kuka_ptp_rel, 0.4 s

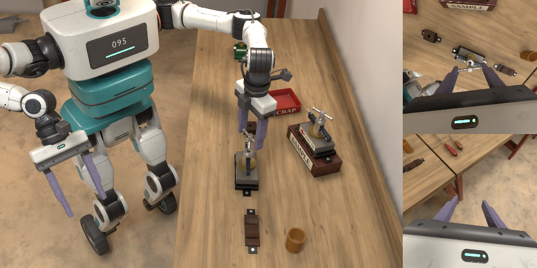R joints -30 118 34 121 -98 55 56, 519 -318 174, 59 0 -81, 0 -100 0, 75. L joints 98 23 -82 62 -89 103 122, 577 166 160, 0 0 -100, 99 -15 0, 71. Torso joints 343. Base. Camera 1167 -469 979, -57 44 -69, 61 80 1

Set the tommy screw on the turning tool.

L: PTP_REL {A1 -0.11, A2 -0.51, A3 -0.10, A4 -0.94, A5 -0.06, A6 0.06, A7 -0.06}
L: GRIP(61.2)
